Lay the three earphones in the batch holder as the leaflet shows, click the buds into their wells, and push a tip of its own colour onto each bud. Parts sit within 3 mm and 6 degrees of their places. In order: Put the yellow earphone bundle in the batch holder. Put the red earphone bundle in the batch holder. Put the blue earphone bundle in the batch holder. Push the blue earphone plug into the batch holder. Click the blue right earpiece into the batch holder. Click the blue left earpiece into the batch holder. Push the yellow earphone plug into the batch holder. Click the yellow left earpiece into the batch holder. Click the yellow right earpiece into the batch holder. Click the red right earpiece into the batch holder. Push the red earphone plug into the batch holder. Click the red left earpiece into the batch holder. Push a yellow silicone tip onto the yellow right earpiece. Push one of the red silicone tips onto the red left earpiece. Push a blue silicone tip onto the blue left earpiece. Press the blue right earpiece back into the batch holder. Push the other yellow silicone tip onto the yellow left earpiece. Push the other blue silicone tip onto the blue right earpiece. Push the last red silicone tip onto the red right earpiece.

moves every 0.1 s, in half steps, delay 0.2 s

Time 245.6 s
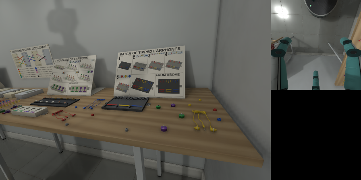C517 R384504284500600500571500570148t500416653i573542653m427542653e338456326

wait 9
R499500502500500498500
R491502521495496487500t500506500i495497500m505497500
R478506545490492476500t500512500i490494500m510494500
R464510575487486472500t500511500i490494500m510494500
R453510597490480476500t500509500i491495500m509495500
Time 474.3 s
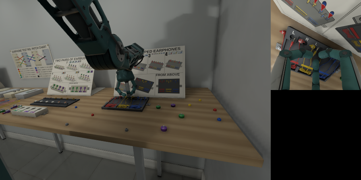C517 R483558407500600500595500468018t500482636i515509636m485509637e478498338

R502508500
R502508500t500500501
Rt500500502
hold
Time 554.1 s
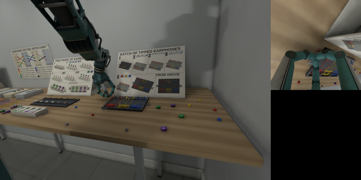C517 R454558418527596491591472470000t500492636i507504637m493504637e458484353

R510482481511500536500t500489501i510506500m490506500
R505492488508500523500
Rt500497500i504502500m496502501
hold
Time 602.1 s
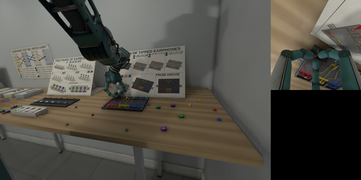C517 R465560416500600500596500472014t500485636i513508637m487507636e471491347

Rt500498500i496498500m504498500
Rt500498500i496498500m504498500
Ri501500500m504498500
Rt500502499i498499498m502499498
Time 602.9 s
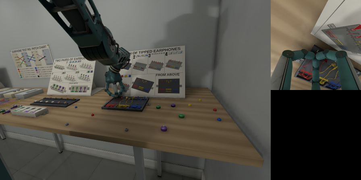C517 R465560416500600500596500472002t500488636i507504635m493504636e471491347

Rt500504498i496498498m504498497
Ri495497497m505497497
Rt500505497i494497496m505497496
hold
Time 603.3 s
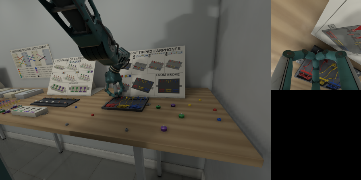C517 R465560416500600500596500472001t500489636i507504635m494504635e471491347

hold
hold
R500504500
R500506500
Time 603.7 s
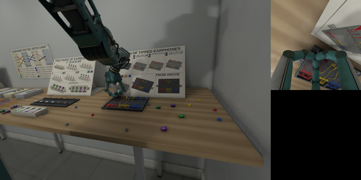C517 R465560416500600500596500472001t500489636i507504635m494504635e471491347

R502508500
hold
hold
R502506500t500503498i496498497m504498497
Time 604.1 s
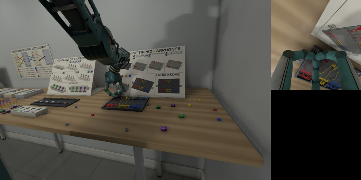C517 R465560416500600501596500472001t500489636i507504635m494504635e471491347

R502504500t500501499i498499499m501499499
R502502500t500499500i501500500m499500500
Rt500498500i501501500m499501500
Ri502501500m498501500
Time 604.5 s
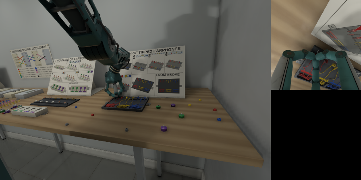C517 R465560416500600501596500472001t500489635i507504635m494504635e471491347

R500502500
hold
hold
Rt500499501
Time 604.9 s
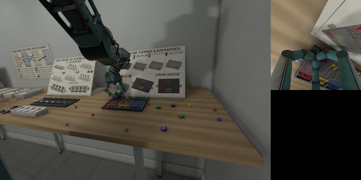C517 R465560416500600500596500472005t500487635i509505635m492505635e471491347

R500494500
R500482500
R500480500i501501500m498501500
Rt500501500i502501501m497502501
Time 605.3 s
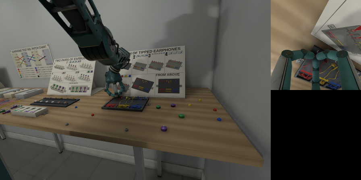C517 R465559416500600500596500472006t500486636i509505635m492505635e471491347

R500498498
Ri502501501
Ri501501501
R500504500t500504501i497498501m503498501
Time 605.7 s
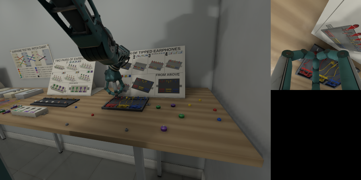C517 R465557416500600500596500472009t500487636i511506635m489506636e471492346

R500514500
R500516500t500505500i496498500m504498500
Rt500505500i496498500m505497500
Rt500504500i496498500
Rt500501499i497498498m503498498
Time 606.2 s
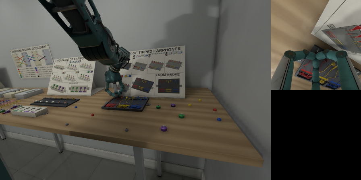C517 R465559416500600500596500472002t500491636i508505636m492505637e471491347

Rt500507495i490494492m510494491
Rt500512491i484491485m516491485
Rt500513491i483490485m517490484
Rt500509494i488493490m512493490
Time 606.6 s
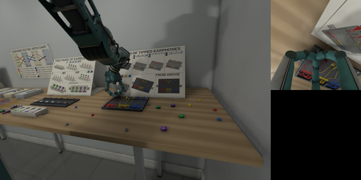C517 R465559416500600501596500472000t500493636i507504637m493504637e471491347

Rt500504497i494496495m507496495
Rt500501499i498499498m502499498
Rt500500499
hold
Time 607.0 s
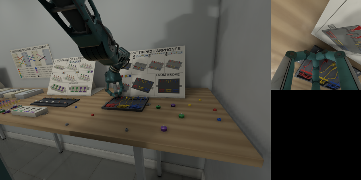C517 R465559416500600500596500472000t500493636i506503636m494504636e471491347

hold
Rt500501500
Ri498499499
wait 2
R500500500t500501500i499499499m501499498
R500498500t500496500i503502499m498501499
Rt500492501i507504500m493504500
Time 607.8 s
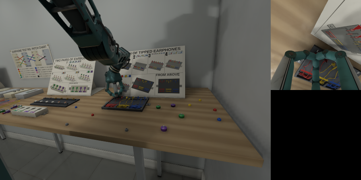C517 R465559416500600500596500472000t500492635i507504636m493504637e471491347

R500496500t500491501i507504500m493504500
R500494500i505503501
R500492500
R500492500
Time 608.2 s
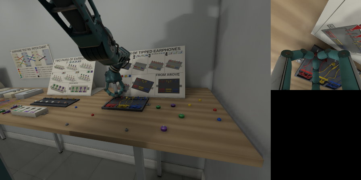C517 R465559416500600500596500472015t500484636i514508636m486508636e471492346

R500490500t500501500
R500492500
Ri499500500m501500500
hold
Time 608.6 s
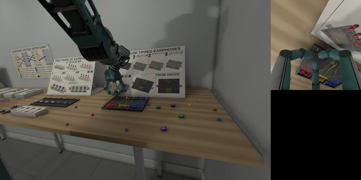C517 R465557416500600500596500472017t500483636i514508636m485508636e471492346

hold
R500488494
R503478489
R506482482
R506490482
R503498487
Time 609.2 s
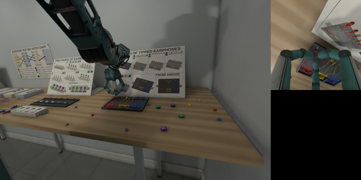C517 R465555415500600500596500472015t500484636i514508636m486508636e471493345

hold
hold
hold
hold
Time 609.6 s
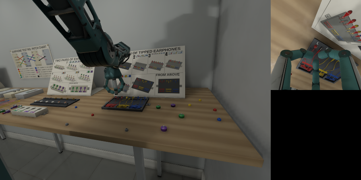C517 R466553412500600500596500472015t500484636i514508636m486508636e471496342

R484492525500518500500t500503500i498499500m502499500
R470490545500534500500t500505500i496498500m504498500
R473512538500540500500i496498500m504498500
R486540518500538500500t500504500i496498500m504498500
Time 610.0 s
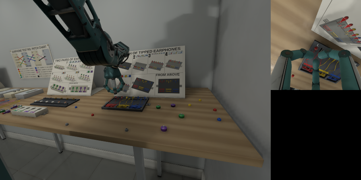C517 R464552416500600500593500464013t500485636i513507636m487508636e471495343

R495544505500524500500t500504500i496498500m504498500
R500528500t500504500i496498500m504498500
R502514500t500505500i496498500m504498500
R502508500502500500500t500500499i499500500m501500500
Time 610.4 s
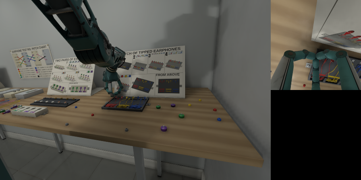C517 R461559420500600499584500445002t500491636i508505637m492505636e468493345

R504502499t500503498i496498497m504498497
R506500499
R506498499
R506496499
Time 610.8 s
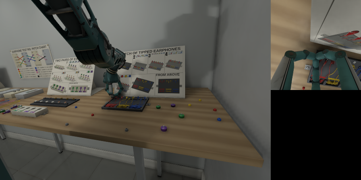C517 R462560419500600500584500445000t500492637i507504637m493504637e468494345

R506496499t500508495i490494492m510494492
R503496497t500513490i483490485m517490485
R503496497t500515488i480489481m520489481
R504496499m518490483
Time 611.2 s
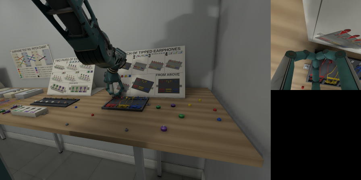C517 R463560419500600500584500445000t500493637i507504637m494504636e469494344

R504498499
Rt500510492i486492487m514492488
R502500500t500506495i491495492m509495492
Rt500502498i496498497m503498497
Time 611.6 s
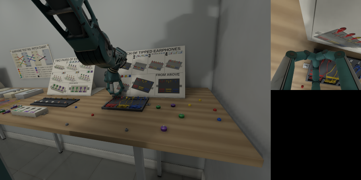C517 R463559419500600500584500445000t500494636i506503636m494503636e469494344

Rt500500499i499499499m501500499
Rt500500499
hold
Ri498499498
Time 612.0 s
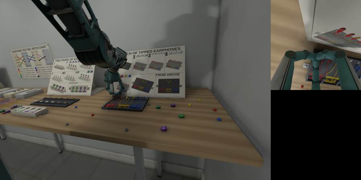C517 R463559419500600500584500445000t500492636i507504636m493504636e469494344

R503498497
R507488488
R512482481
R511496485
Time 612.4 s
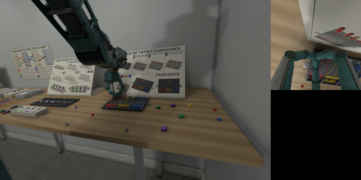C517 R464559419500600500584500445000t500492636i507504636m493504636e469494344

R504516493
R500518498
Rt500502499
Rt500503498i496498497m503498497
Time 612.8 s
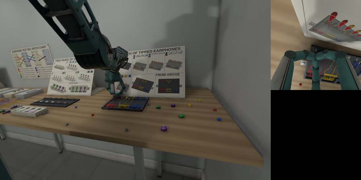C517 R465559416500600500584500445000t500492636i507504636m494504636e470497341

R500502500t500504498i495497497m504498497
Rt500505497i494497496m505497496
Ri493496496m506497496
Rt500506497i493496495m507496496
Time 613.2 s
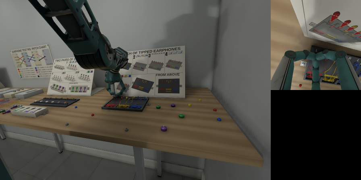C517 R465559416500600500584500445000t500492636i507504636m494504635e470497341

R500506500t500507496i492495494m508496495
R500512500t500508496i491495494m509495494
R500516500t500508495i490494493m509495493
R500520500m510494493
Rt500509494i489494491m511494492
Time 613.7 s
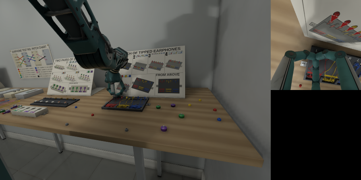C517 R465559416500600501584500445000t500492636i507504636m494504636e470497341

hold
R500510500t500510494i487493491m512493491
R500504500
R500498500t500511493i486492489m513492490
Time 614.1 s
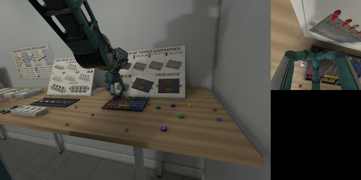C517 R465560416500600501584501445000t500492636i507504636m494504636e470497341

R500492500t500512491i486492487m514492488
R500492500i485491486m514492487
Ri484491485m515491486
Rt500513489m516491485
